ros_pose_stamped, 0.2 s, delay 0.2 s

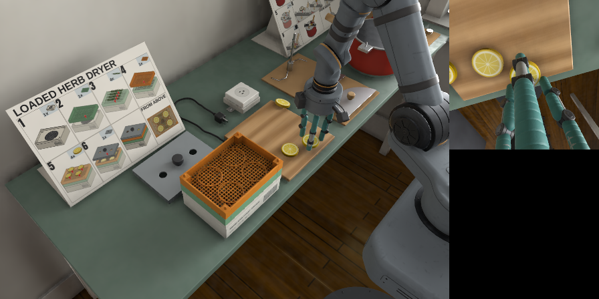R 468 -145 49, 1 0 -100, 44 -90 0, 51. Base. Camera 104 610 888, 46 -48 -74, -72 -69 0
pose: {position: {x: 0.4677, y: -0.1451, z: 0.0494}, orientation: {x: -0.974, y: -0.226, z: -0.003, w: 0.001}}
gripper: {position: 0.0509}
base: {forward: 0.0000, left: 0.0000, turn_left: 0.000}

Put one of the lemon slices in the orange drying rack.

pose: {position: {x: 0.4698, y: -0.0872, z: 0.1247}, orientation: {x: -0.972, y: -0.235, z: 0.000, w: -0.001}}
gripper: {position: 0.0500}
base: {forward: -0.0002, left: 0.0000, turn_left: 0.000}
